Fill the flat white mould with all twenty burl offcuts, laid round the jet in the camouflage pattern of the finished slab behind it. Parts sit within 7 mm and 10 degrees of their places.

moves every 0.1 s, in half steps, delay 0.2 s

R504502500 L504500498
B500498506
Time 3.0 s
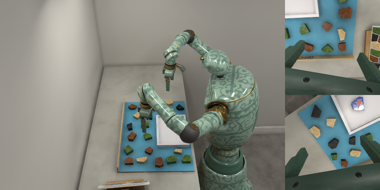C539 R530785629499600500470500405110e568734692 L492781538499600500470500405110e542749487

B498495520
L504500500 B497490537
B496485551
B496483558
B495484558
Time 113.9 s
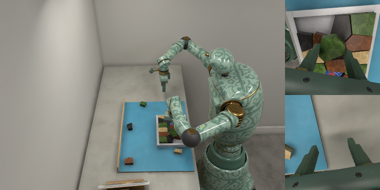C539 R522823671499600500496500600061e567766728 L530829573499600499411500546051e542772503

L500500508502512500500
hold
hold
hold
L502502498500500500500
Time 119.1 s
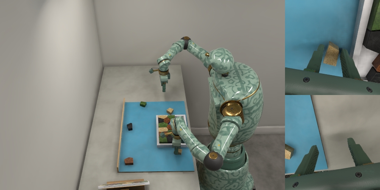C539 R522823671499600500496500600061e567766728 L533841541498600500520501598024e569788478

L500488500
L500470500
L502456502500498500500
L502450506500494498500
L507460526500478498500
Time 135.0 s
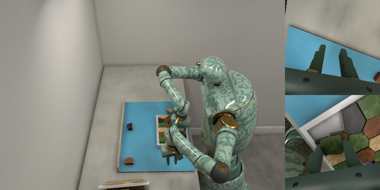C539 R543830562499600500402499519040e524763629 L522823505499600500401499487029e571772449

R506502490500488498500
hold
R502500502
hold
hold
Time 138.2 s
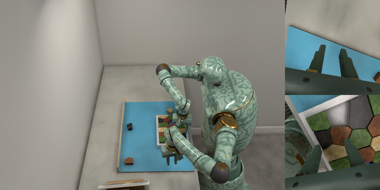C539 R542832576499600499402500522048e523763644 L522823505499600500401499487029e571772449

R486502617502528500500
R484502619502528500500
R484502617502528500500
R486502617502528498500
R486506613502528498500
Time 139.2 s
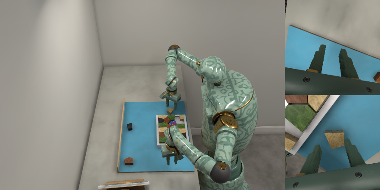C539 R532836632500600499423501564048e548766702 L522823505499600500401499487029e571772449

hold
hold
R502510502
R502520502
R502520502
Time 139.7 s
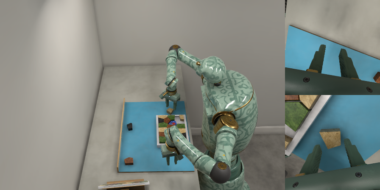C539 R532838632500600500423500563048e549767702 L522823505499600500401499487029e571772449

R502514500
R502508500
hold
hold
R504500500500500500485
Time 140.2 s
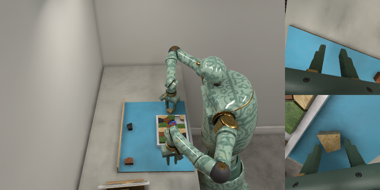C539 R532840633500600500423500563048e548769702 L522823505499600500401499487029e571772449

hold
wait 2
R502498498
R502482498
R502462500
R504452496500502502500
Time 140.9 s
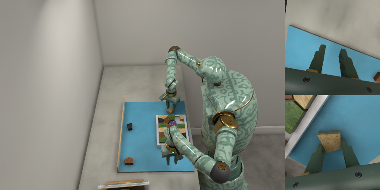C539 R532839632500600500423500563036e548768702 L522823505499600500401499487029e571772449

R504454488500506500500
R505470460500518500500
R506488430500530500500
R507496406500538500500
R508500392500544500500
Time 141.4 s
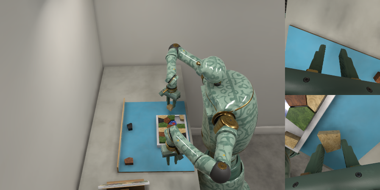C539 R533829624499600500432500573036e542763695 L522823505499600500401499487029e571772449

R510500386498548500500
R510500386498548500500
R508502386498546500500
R508502386500546500500
R508502386500548502500
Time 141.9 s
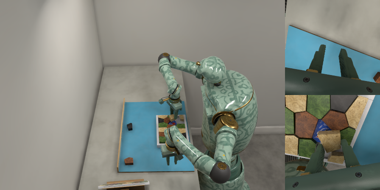C539 R535828596500600500466500594036e525767664 L522823505499600500401499487029e571772449

R508502388498548502500
R508502392498546502500
R507502404498540500500
R504502432498528500500
R503502464498516502500
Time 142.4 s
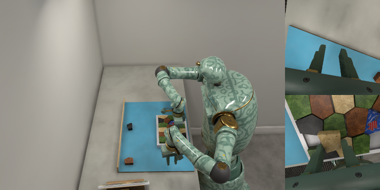C539 R537828566500600500509500600036e522770633 L522823505499600500401499487029e571772449

R502502486
hold
hold
hold
hold
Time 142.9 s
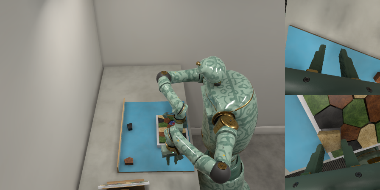C539 R537829558500600499520501598036e523771629 L522823505499600500401499487029e571772449

hold
R502502502
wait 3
R504504500500502500500
R506506500
R504510500
R504516500
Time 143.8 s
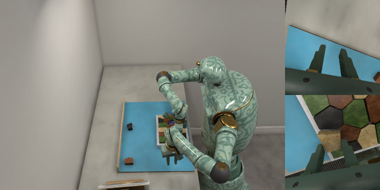C539 R537829558500600499520501598036e523771629 L522823505499600500401499487029e571772449

R502522500
R502526500
R502522500
R504514502
R504508502
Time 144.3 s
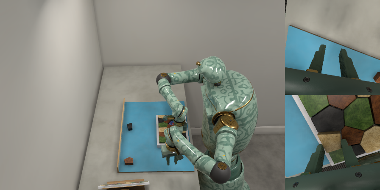C539 R537835558500600499520501598036e523775628 L522823505499600500401499487029e571772449

hold
R502500500
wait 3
R502500500500500500521
hold
hold
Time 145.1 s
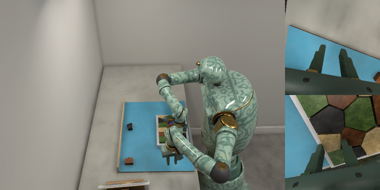C539 R537836558500600499520501598036e523775628 L522823505499600500401499487029e571772449

hold
R504492500
R504474500
R498470504500504500500
R490484508500512500500
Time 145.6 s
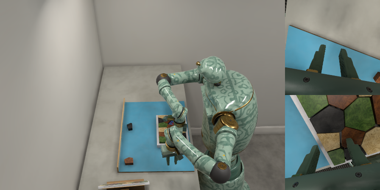C539 R537833558500600499520501598057e523774628 L522823505499600500401499487029e571772449

R470496515500530500500
R445498528500556500500
R427498538500574500500
R419500543500582500500
R417500543500584500500
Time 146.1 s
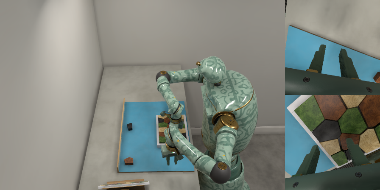C539 R527830563500600499551501586057e522774636 L522823505499600500401499487029e571772449

R417500543500584500500
R415502543502584500500
R415502543502586500500
R417500543500586502500
R415500543500584502500
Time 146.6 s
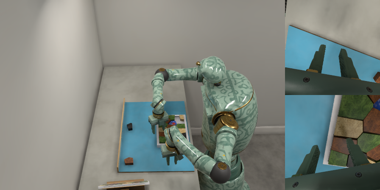C539 R503830575501600500598500522057e521777646 L522823505499600500401499487029e571772449

R415500543500584502500
R415500543500586502500
R417502543500584500500
R419502543502584500500
R427510540502578502500
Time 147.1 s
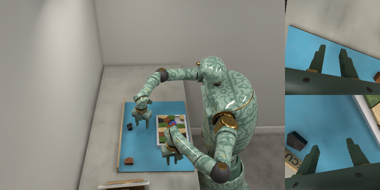C539 R479830587500600499582499442057e521778647 L522823505499600500401499487029e571772449

R439522534500566502500
R461526523500544502500
R484522511500522502500
R500514502
hold
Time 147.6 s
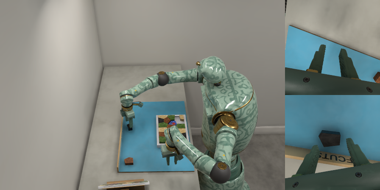C539 R461835596501600500535499406057e521781640 L522823505499600500401499487029e571772449

hold
hold
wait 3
R508500500
hold
hold
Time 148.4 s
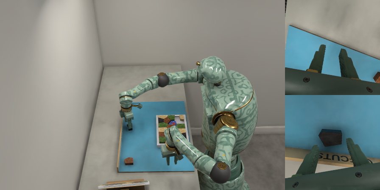C539 R461836596500600500534500406057e521781640 L522823505499600500401499487029e571772449

hold
R510512504
R510524504
R508526504
R508520502
R508510502
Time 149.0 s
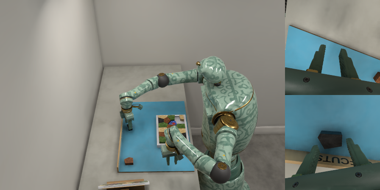C539 R461839596500600500534500406057e521784640 L522823505499600500401499487029e571772449

hold
hold
hold
R508500502500500500485
hold
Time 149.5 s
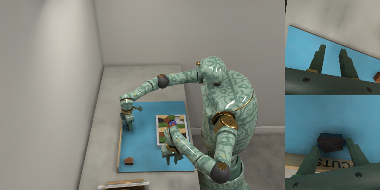C539 R461841596500600500534500406057e522785640 L522823505499600500401499487029e571772449

hold
hold
R506490502500502502496
R506470502
R508454502500498500500
R512450502500494500500
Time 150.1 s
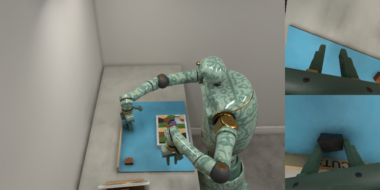C539 R462840596500600500533500406045e521783641 L522823505499600500401499487029e571772449

R526460503500478500500
R550480508500452500500
R570494512500430500500
R586498513500414498500
R597500515500404498500
